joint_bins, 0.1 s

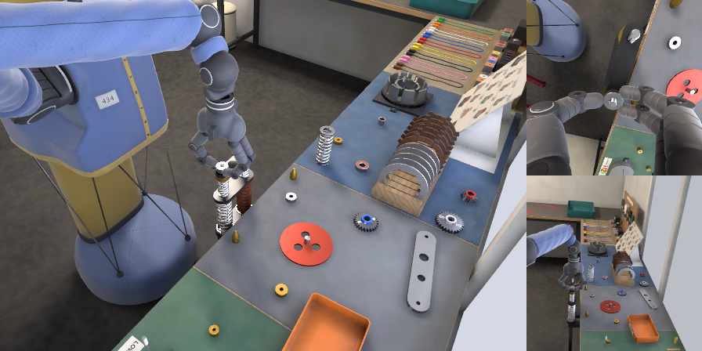R joints 134 31 -111 116 -77 35 160, 639 -112 144, -1 0 -100, 98 20 -1, 22, tips 0 -27 158, 15 17 160, -15 17 160. Torso joints 458. Base. Camera 1088 -664 782, -38 63 -68, 84 54 3

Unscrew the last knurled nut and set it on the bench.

128 128 128 128 128 128 128 10 128 130 127 128 126 127 128 126 127 128 128 128 128
